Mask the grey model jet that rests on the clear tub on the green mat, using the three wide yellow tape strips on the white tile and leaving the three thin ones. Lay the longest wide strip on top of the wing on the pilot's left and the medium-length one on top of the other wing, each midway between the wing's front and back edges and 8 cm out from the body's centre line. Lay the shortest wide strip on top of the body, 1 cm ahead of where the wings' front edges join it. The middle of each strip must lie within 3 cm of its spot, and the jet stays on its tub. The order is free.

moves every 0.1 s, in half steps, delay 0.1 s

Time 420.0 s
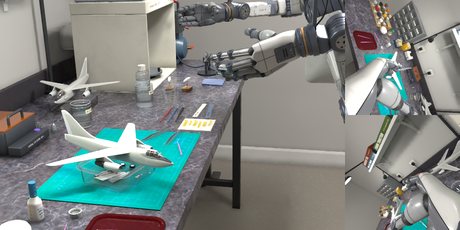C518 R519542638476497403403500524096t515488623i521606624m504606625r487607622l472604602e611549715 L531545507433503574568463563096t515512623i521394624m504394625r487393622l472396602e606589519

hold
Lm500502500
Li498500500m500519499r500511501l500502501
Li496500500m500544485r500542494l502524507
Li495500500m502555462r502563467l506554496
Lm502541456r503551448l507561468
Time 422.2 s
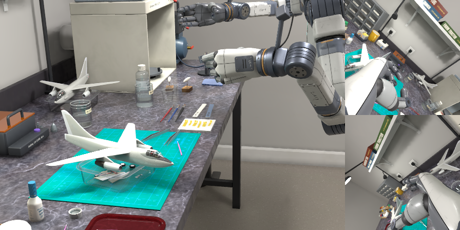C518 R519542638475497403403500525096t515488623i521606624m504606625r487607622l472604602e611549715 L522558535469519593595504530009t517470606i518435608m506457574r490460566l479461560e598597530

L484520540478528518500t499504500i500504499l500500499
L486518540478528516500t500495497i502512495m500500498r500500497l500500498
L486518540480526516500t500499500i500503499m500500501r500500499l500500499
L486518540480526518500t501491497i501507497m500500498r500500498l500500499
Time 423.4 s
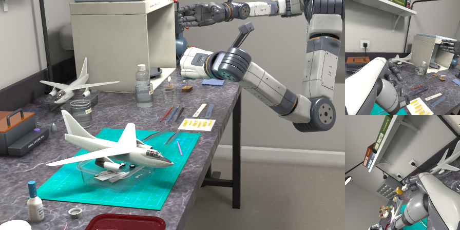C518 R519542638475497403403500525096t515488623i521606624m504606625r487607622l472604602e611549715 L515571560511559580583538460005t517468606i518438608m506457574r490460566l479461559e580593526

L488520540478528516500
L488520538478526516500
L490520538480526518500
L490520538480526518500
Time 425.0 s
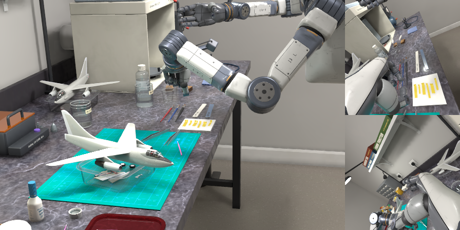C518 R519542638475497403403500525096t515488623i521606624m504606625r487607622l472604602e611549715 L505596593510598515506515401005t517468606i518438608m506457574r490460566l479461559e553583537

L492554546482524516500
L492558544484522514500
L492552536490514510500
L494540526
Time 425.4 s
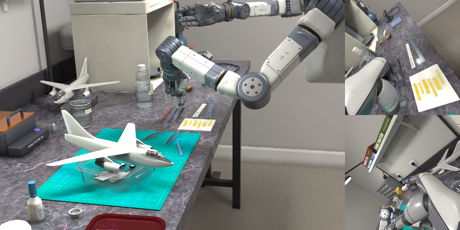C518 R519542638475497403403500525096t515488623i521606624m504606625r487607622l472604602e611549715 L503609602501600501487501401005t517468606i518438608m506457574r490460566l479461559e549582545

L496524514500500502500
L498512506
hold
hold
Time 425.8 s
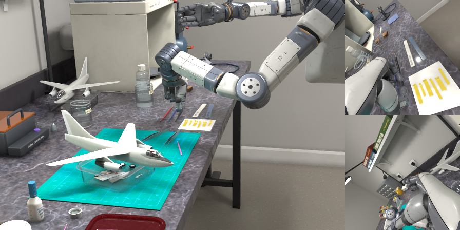C518 R519542638476497403403500524096t515488623i521606624m504606625r487607622l472604602e611549715 L502613605500600500486500401005t517468606i518438608m506457574r490460566l479461559e549583548

hold
L502502498
L506506498
L506508500500498500500
L506508500
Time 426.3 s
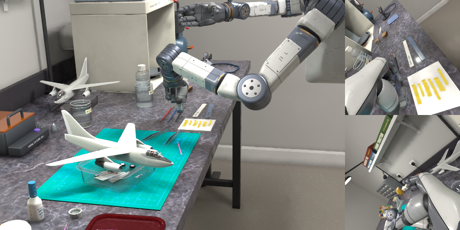C518 R519542638476497403403500524096t515488623i521606624m504606625r487607622l472604602e611549715 L503614605500600500487500401005t517468606i518438608m506457574r490460566l479461559e550584547

L506510500500498500500
L506510498
L500500500
hold
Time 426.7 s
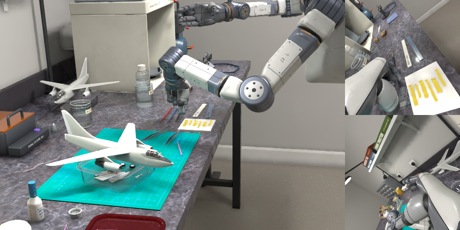C518 R519542638476497403403500524096t515488623i521606624m504606625r487607622l472604602e611549715 L504616604500600500488500401005t517468606i518438608m506457574r490460566l479461559e551585546

hold
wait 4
L502502500
L504506500
L504510498500498500500
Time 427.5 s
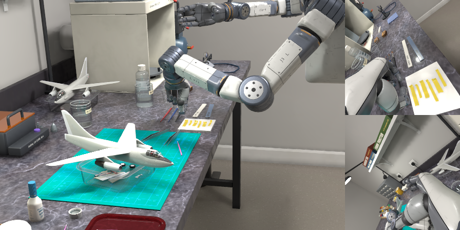C518 R519542638476497403403500524096t515488623i521606624m504606625r487607622l472604602e611549715 L504616605500600500488500401005t517468606i518438608m506457574r490460566l479461559e551584547

L504510498
L504510498
L504510500
L502510500
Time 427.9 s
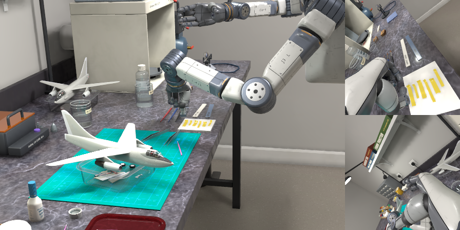C518 R519542638476497403403500524096t515488623i521606624m504606625r487607622l472604602e611549715 L505618604500600500489500401005t517468606i518438608m506457574r490460566l479461559e552586546

L502510500500498500500
L502510500
L502510500
L502510500
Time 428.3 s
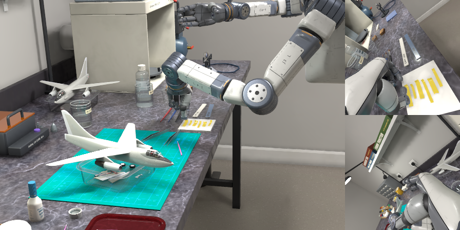C518 R519542638476497403403500524096t515488623i521606624m504606625r487607622l472604602e611549715 L505620604500600500490500401005t517468606i518438608m506457574r490460566l479461559e553586546

L500510500
L500508500
L500508500
L500506500
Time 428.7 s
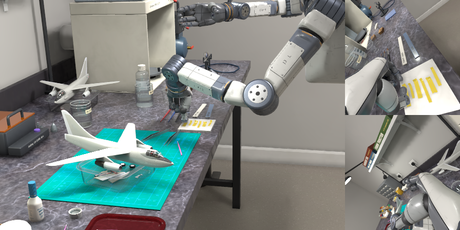C518 R519542638476497403403500524096t515488623i521606624m504606625r487607622l472604602e611549715 L505622604500600500490500401005t517468606i518438608m506457574r490460566l479461559e553587546

L500506500
L500506500
L500504500
L500500500
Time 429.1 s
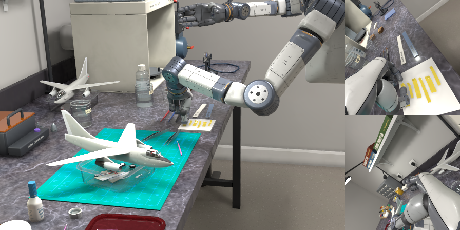C518 R519542638476497403403500524096t515488623i521606624m504606625r487607622l472604602e611549715 L505623604500600500490500401005t517468606i518438608m506457574r490460566l479461559e554587546

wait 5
Lt500498500i500502500
Lt500495500i500505500
hold
Li500505500
Li500505500
Lt500499500i501505500
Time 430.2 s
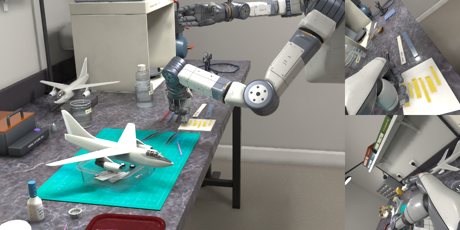C518 R519542638476497403403500524096t515488623i521606624m504606625r487607622l472604602e611549715 L505623604500600500490500401000t517463606i518443608m506457574r490460566l479461559e554587546

Lt500504500i501505500
Lt500501499i500502499r500500499
Lt500497498i500503497m500500497r500500497l500500498
Lt501495498l501500497
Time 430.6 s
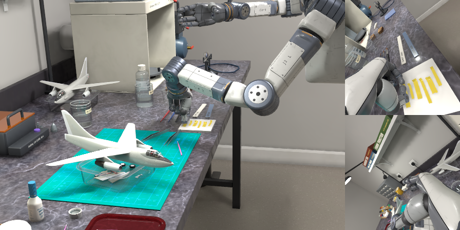C518 R519542638476497403403500524096t515488623i521606624m504606625r487607622l472604602e611549715 L505623604500600500490500401000t517465606i519448608m506457574r490460566l479461559e554587546

Lt501496499i501502499m500500497r500500497
Lm500500497r500500497l501499497
Li500502500m500500497r500500497
Lm500500497r500500497l500500498
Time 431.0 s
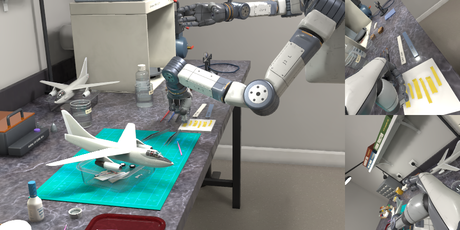C518 R519542638476497403403500524096t515488623i521606624m504606625r487607622l472604602e611549715 L505623604500600500490500401000t518463605i520448606m506457570r490460562l479461556e554587546

Lm500500497r500499498l500499498
L500498500
L500496498
L500496496t500497499i500502499m500499499r499499499
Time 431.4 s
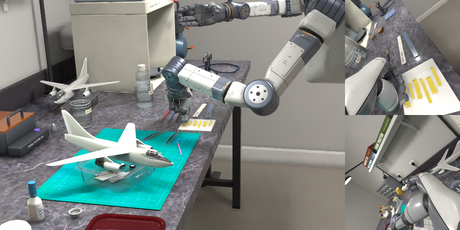C518 R519542638476497403403500524096t515488623i521606624m504606625r487607622l472604602e611549715 L505622604500600500490500401000t518462605i519449607m506457566r491459559l479459553e554587546

L498494496t500497499i501503499l500500499
L498492496m500499498r499499498l500499499
L498492496t500497499r500499498l500499498
L500492496510500496500t500496499i500504498m500499498r500499498
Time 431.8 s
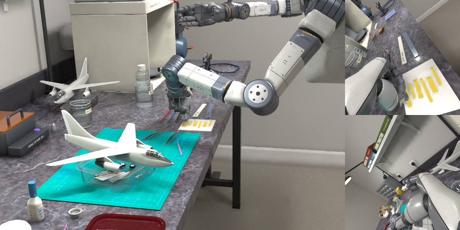C518 R519542638476497403403500524096t515488623i521606624m504606625r487607622l472604602e611549715 L505621604500600500490500401000t518461605i520449607m506456565r490458558l479459553e553587545

L500494494524500494500
L498494492530500494500r500499499
L496494492530500494500t501496498
L498496494528500494500i501505497
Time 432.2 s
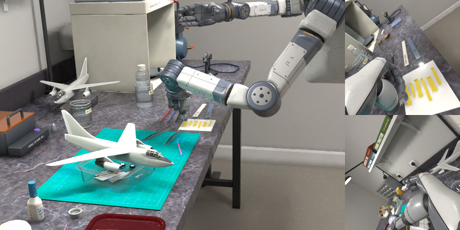C518 R519542638476497403403500524096t515488623i521606624m504606625r487607622l472604602e611549715 L505620603503599515490515402000t517461606i519449608m506455563r490457556l478458551e555588543

L498498494528500494500
L500498494526500494500
L498496494524500494500
L500496496520500494500
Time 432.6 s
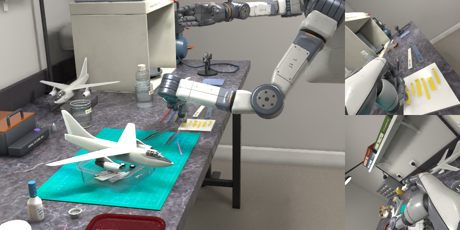C518 R519542638476497403403500524096t515488623i521606624m504606625r487607622l472604602e611549715 L505619602507593535491535407000t517461606i519449608m506455563r490457556l478458551e557589543

L500498496516500496500
L498498496512500498500
L498498494510500498500
L498496494510500498500
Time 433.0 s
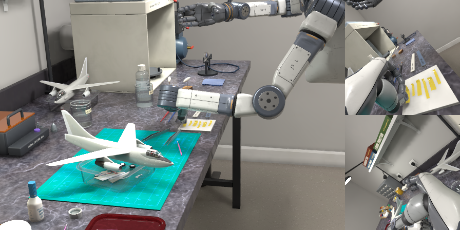C518 R519542638476497403403500524096t515488623i521606624m504606625r487607622l472604602e611549715 L505618602510587547492548413000t517461606i519449608m506455563r490457556l478458551e558590543

L498498494510500498500
L498498494508500498500
L500498496508500498500
L500498496506500498500
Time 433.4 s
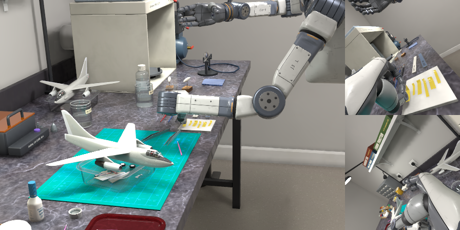C518 R519542638476497403403500524096t515488623i521606624m504606625r487607622l472604602e611549715 L504617601511584553493554416000t517461606i519449608m506455563r490457556l478458551e558590544

L498500494506500498500
L498498494508500498500
L498498494510500498500
L500496496508500498500
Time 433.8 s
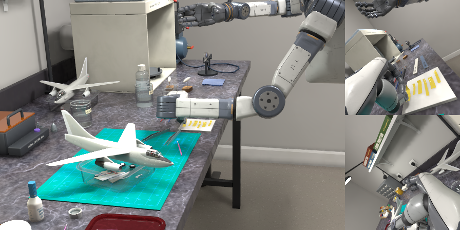C518 R519542638476497403403500524096t515488623i521606624m504606625r487607622l472604602e611549715 L504616600513580558494559420000t517461606i519449608m506455563r490457556l478458551e557589544

L500496496
L500496496
L500494498
L500490498
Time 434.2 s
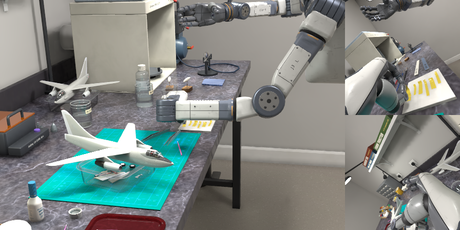C518 R519542638476497403403500524096t515488623i521606624m504606625r487607622l472604602e611549715 L504615599513579560494561421000t517461606i519449608m506455563r490457556l478458551e557589544

L500488498
L500482500492500502500
L500478502482500504500
L500478502476500506500
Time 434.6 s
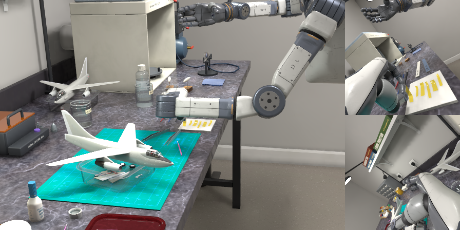C518 R519542638476497403403500524096t515488623i521606624m504606625r487607622l472604602e611549715 L504612599512581557493558419000t517461606i519449608m506455563r490457556l478458551e557589542

L500476502474500506500
L500482500482500504500
hold
hold
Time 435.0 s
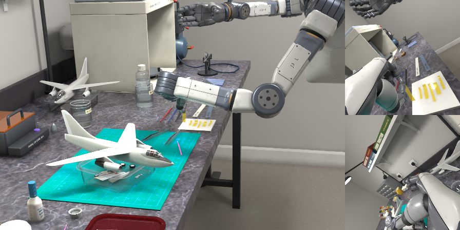C518 R519542638476497403403500524096t515488623i521606624m504606625r487607622l472604602e611549715 L504608598509589544492544411000t517461606i519449608m506455563r490457556l478458551e556587540

L496484494498498502500
L494466488494496506500
L490458480488494514500
L490460476484490520500
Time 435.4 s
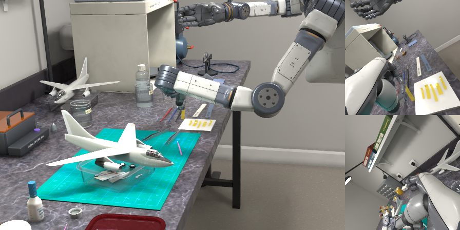C518 R519542638476497403403500524096t515488623i521606624m504606625r487607622l472604602e611549715 L503605597507591542492542410000t517461606i519449608m506455563r490457556l478458551e556587539

L488462474480488526500
L488468472480488528500
L486472470482488528500
L486476468484490528500
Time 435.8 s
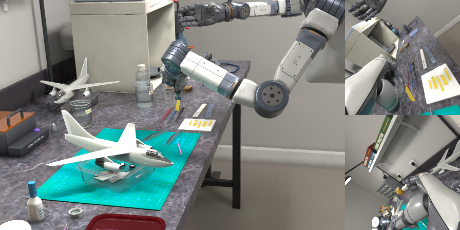C518 R519542638476497403403500524096t515488623i521606624m504606625r487607622l472604602e611549715 L499596590484595527494526404000t517461606i519449608m506455563r490457556l478458551e558584531

L484478464484490532500
L482480460484490532500
L476480450484492532500
L468480440484494530500
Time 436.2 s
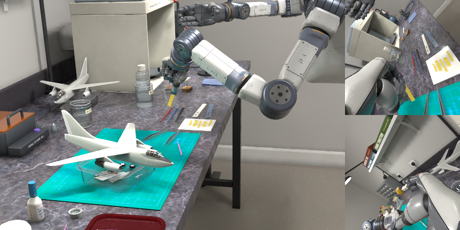C518 R519542638476497403403500524096t515488623i521606624m504606625r487607622l472604602e611549715 L495591581460591513497513401000t517461606i519449608m506455563r490457556l478458551e561582524

L460484426486496522500
L452488416484498510500
L452492420482498492500
L454496430478496480500
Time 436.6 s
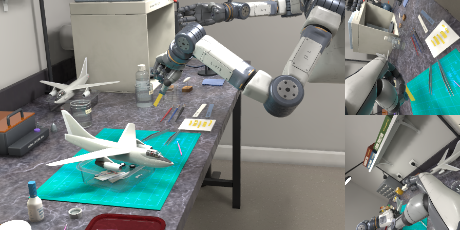C518 R519542638476497403403500524096t515488623i521606624m504606625r487607622l472604602e611549715 L485587564450586501498500400000t517461606i519449608m506455563r490457556l478458551e558575519

L460500444476492476500
L466502452474488476500
L470504458474488476500
L472506460472486478500
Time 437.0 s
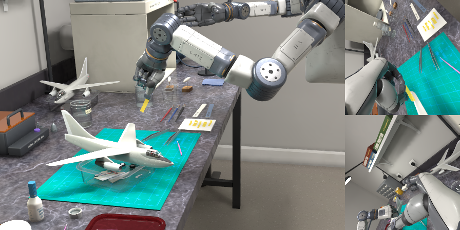C518 R519542638475497403403500525096t515488623i521606624m504606625r487607622l472604602e611549715 L478588552464592485503485401000t517461606i519449608m506455563r490457556l478458551e550567521

L472508462470486480500
L472512464472486482500
L472514462474488484500
L474518462476488488500
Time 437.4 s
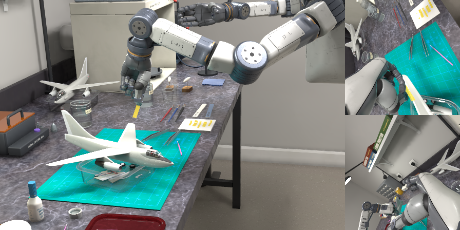C518 R519542638475497403403500525096t515488623i521606624m504606625r487607622l472604602e611549715 L472590542484591461509462408000t517461606i519449608m506455563r490457556l478458551e539557530

L480518468484492492500
L484516476492496498500
L490510486
hold
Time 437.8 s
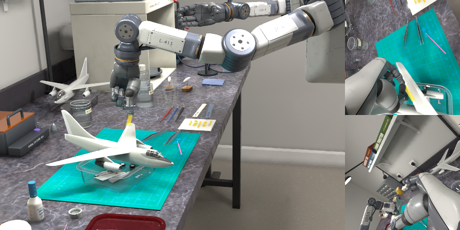C518 R519542638475497403403500525096t515488623i521606624m504606625r487607622l472604602e611549715 L469593535491587452511453412000t517461606i519449608m506455563r490457556l478458551e536553534

hold
hold
L502512498
L502522496500498500500
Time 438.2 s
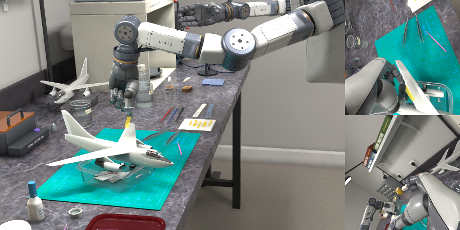C518 R519542638476497403403500525096t515488623i521606624m504606625r487607622l472604602e611549715 L468594535491587452512453413000t517461606i519449608m506455563r490457556l478458551e536554534

L502524496
L502522496500498500500
L500520498
L500516500
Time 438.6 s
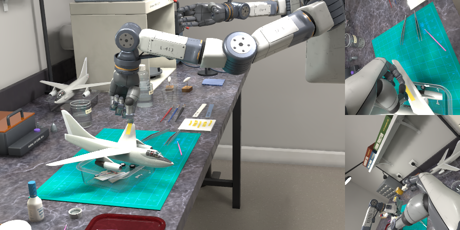C518 R519542638476497403403500524096t515488623i521606624m504606625r487607622l472604602e611549715 L469599534492587451513453413000t517461606i519449608m506455563r490457556l478458551e537556533

L500512502
L500508500
L500506500
L500504500
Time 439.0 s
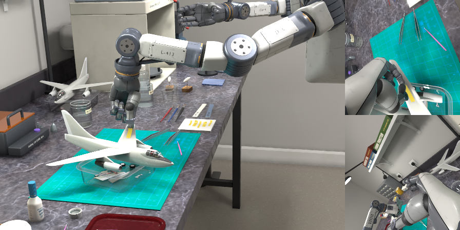C518 R519542638476497403403500524096t515488623i521606624m504606625r487607622l472604602e611549715 L469601534491587451513453413000t517461606i519449608m506455563r490457556l478458551e537556533

hold
hold
Lt501496499i501503498
L500498500t500499499i500501499
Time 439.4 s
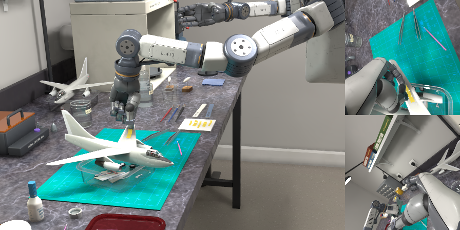C518 R519542638476497403403500524096t515488623i521606624m504606625r487607622l472604602e611549715 L469602534491587452513453413000t517461606i519449608m506455563r490457556l478458551e537557534

L500494500t500501500i500499500
L500492500t500509500i498489500m500500502r500500503l500500502
L500490500t500507501m500503505r500502506l500501503
L500486502m500502508r500501504l501503504
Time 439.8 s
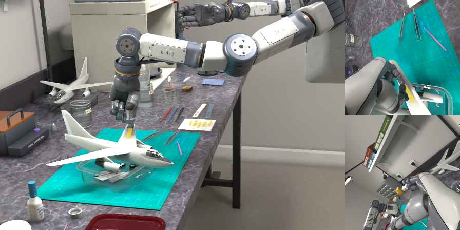C518 R519542638476497403403500524096t515488623i521606624m504606625r487607622l472604602e611549715 L469600534492587452513453413001t517465606i519443608m506455564r490457558l478458552e537556533

L502480506m500500506r500503504l501502505
L508476514502500500500m500499506r500501505l500500503
L520468528506502504500m500500502r500502503l500500503
L530464538512506508500m500500502r500500502
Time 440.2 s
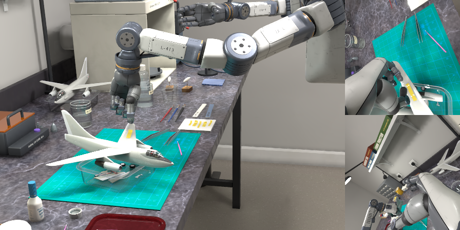C518 R519542638476497403403500524096t515488623i521606624m504606625r487607622l472604602e611549715 L470597535491587452513453413006t517468607i518438608m506456571r490460563l479461557e537556533

L534468544518512512500m500500501r500500501
L536474546522516516500m500500502l500500501
L536482544526516518500
L534486540526516520500
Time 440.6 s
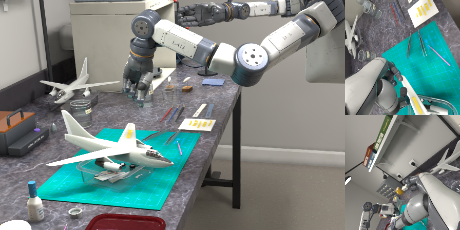C518 R519542638476497403403500524096t515488623i521606624m504606625r487607622l472604602e611549715 L477589546477591466509467406006t517468607i518438608m506457574r490460566l478461559e545564524

L534490542526516520500
L534494542526516520500
L536496546526516520500
L540498550524516520500
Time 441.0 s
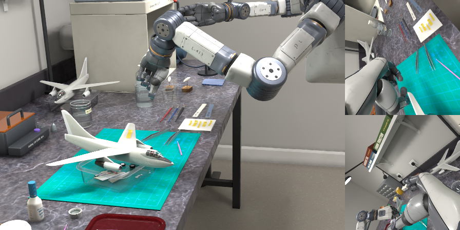C518 R519542638476497403403500524096t515488623i521606624m504606625r487607622l472604602e611549715 L483587555462591485501484401006t517468607i518438608m506457574r490460566l478461559e553569520

L544504560522514516500
L550512574520512508500
L554518580514510500500
L554524582508508492500
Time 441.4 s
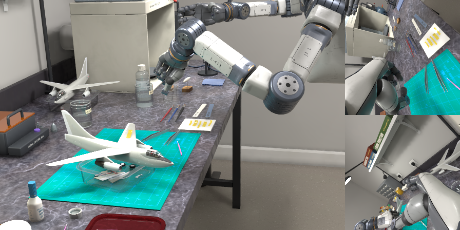C518 R519542638476497403403500524096t515488623i521606624m504606625r487607622l472604602e611549715 L493588572450587505491501400006t517468607i518438608m506457574r490460566l478461559e563579519

L546530576502504480500e490524536
L538534570496502470500
L532536562492502464500
L530538554492504464500
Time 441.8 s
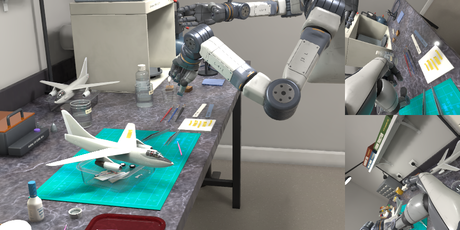C518 R519542638476497403403500525096t515488623i521606624m504606625r487607622l472604602e611549715 L502594586462592507489503401006t517468607i518438608m506457574r490460566l478461559e560582525

L526544546492504464500
L522550544492504466500
L520558540494504470500
L518560534496504476500
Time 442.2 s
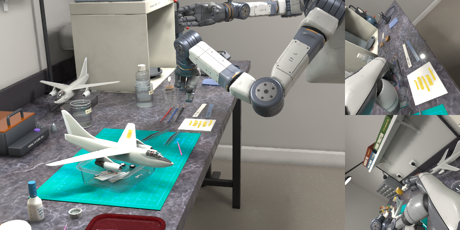C518 R519542638475497403403500525096t515488623i521606624m504606625r487607622l472604602e611549715 L509605597489599501487500401006t517468607i518438608m506457574r490460566l478461559e554583535

L514550524
L510536516500500496500
L506518506
hold
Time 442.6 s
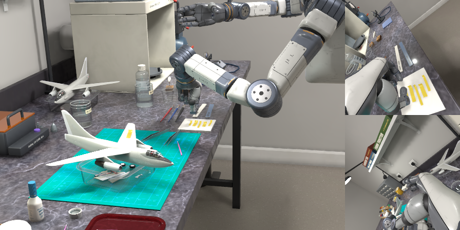C518 R519542638475497403403500525096t515488623i521606624m504606625r487607622l472604602e611549715 L513616602501600500485500401006t517468607i518438608m506457574r490460566l478461559e555586540

hold
hold
L498502500
L498506500
L500510500
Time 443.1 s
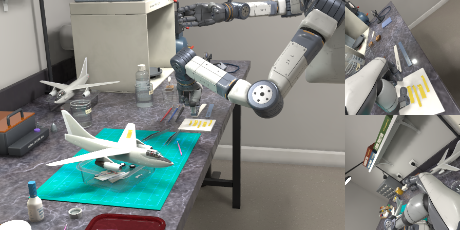C518 R519542638476497403403500524096t515488623i521606624m504606625r487607622l472604602e611549715 L513616602500600500485500401006t517468607i518438608m506457574r490460566l478461559e555586540

L500510500500502500500
L500510500
L498510500
L500510500
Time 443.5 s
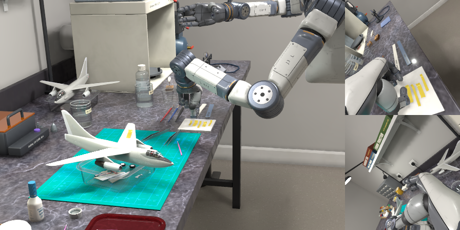C518 R519542638476497403403500524096t515488623i521606624m504606625r487607622l472604602e611549715 L513619602500600500484500401006t517468607i518438608m506457574r490460566l478461559e556587540

L500510500
L500510500
L500510500
L500508500
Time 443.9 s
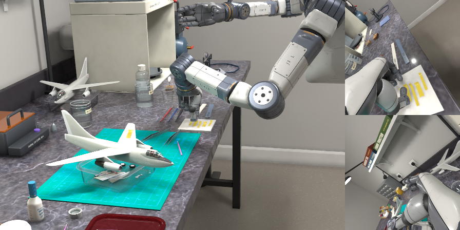C518 R519542638476497403403500524096t515488623i521606624m504606625r487607622l472604602e611549715 L513621602500600500484500401006t517468607i518438608m506457574r490460566l478461559e556587540

L500508500
L500506500
L500506502
L500506502
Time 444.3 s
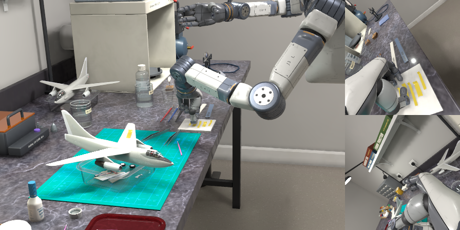C518 R519542638476497403403500524096t515488623i521606624m504606625r487607622l472604602e611549715 L512622602500600500484500401006t517468607i518438608m506457574r490460566l478461559e556587540

L500506500
L500506498
L500500500
hold
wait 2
